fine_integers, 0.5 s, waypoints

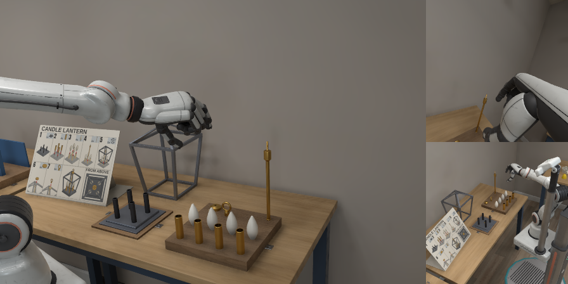R 542 -160 348, 60 3 -80, 66 -57 48, 51, tips 22 14 177, 22 111 178, 9 62 105, -14 57 94, -30 55 85. Base. Camera -231 -965 680, 69 65 -31, 67 -74 -6
54177,-15989,34814,24285,12788,8344,5145,2161,1372,17654,2185,11111,17784,880,6182,10548,-1437,5703,9380,-3042,5514,8483,0,0,0

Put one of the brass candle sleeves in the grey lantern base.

53543,-13650,32572,21883,16494,5377,2662,2060,3359,17656,2101,9737,17794,879,6180,10535,-1450,5713,9382,-3003,5514,8455,-9,-24,0
